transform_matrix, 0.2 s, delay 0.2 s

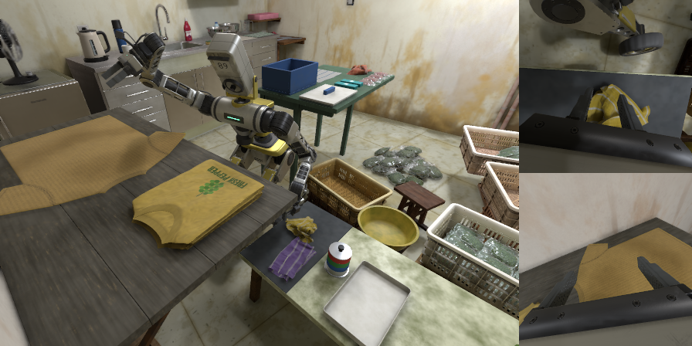R 515 -226 750, 81 -35 -46, -39 -92 1, 110. L 129 323 68, -10 -22 -97, -93 36 2, 45. Base. Camera 1018 773 1003, -68 -47 -56, -56 83 -2
right matrix: 0.429 -0.392 0.814 0.515 -0.172 -0.920 -0.352 -0.226 0.886 0.011 -0.463 0.750; gripper: 0.110
left matrix: -0.344 -0.933 -0.101 0.129 -0.908 0.358 -0.217 0.323 0.239 0.017 -0.971 0.068; gripper: 0.045
base: 0.000 0.000 0.000

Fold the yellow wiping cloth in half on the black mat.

left matrix: 0.177 -0.981 -0.078 0.112 -0.976 -0.164 -0.146 0.350 0.130 0.102 -0.986 0.070; gripper: 0.048
